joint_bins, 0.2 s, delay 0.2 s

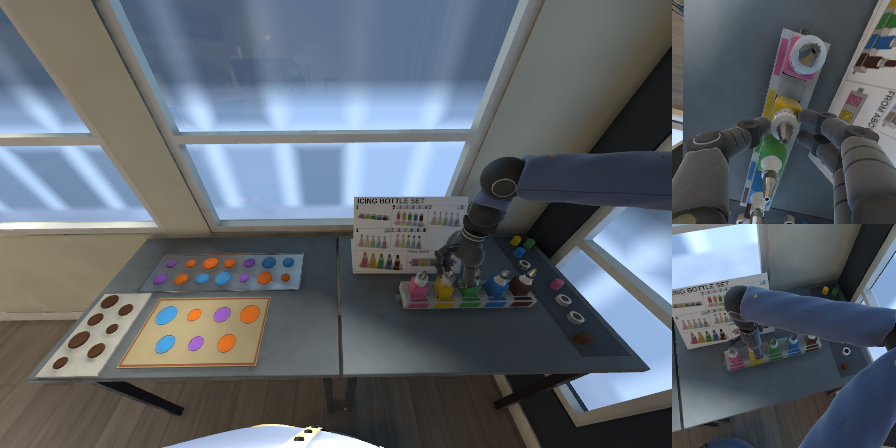R joints 107 46 -116 121 -72 3 137, 639 -245 921, -1 0 -100, 89 45 -1, 34, tips 0 -29 176, 15 28 178, -15 28 177. Torso joints 704. Base. Camera 138 12 1527, 73 17 -66, 23 -97 -1

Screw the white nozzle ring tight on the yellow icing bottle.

129 128 127 128 129 128 55 63 128 128 128 128 129 128 128 128 128 128 128 128 128
